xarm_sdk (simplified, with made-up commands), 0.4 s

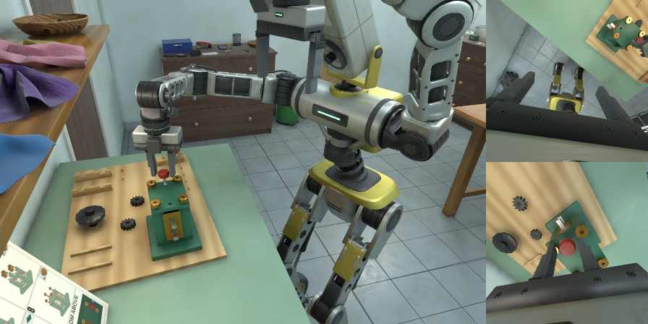R 518 -201 1013, 0 0 -100, -73 68 0, 38. L 392 94 1305, 0 0 -100, 0 -100 0, 110. Base. Camera 830 507 1486, -54 -66 -51, -77 64 0
right.set_servo_cartesian([518.2, -201.1, 1013.0, -180.0, -0.1, -133.0])
right.set_gripper_position(297)
left.set_servo_cartesian([391.7, 94.0, 1304.8, 180.0, -0.1, 0.0])
left.set_gripper_position(850)
base.move(0.0, 0.0, 0.0)

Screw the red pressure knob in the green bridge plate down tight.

right.set_servo_cartesian([518.1, -201.3, 1013.3, -179.9, -0.1, -81.8])
left.set_servo_cartesian([391.8, 94.1, 1304.8, 180.0, -0.1, 0.0])
